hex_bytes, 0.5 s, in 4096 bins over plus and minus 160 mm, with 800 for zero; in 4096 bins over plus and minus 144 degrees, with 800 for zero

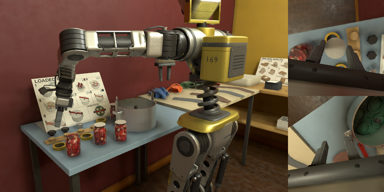R 118 212 1252, 0 100 1, -88 0 -47, 41. L -378 348 912, -25 97 -8, -35 -1 94, 52. Base. Camera 469, 0 24 97, 100 0 0

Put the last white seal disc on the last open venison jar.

800800800800800800A1A64E3EB63481C8017988F3800800800
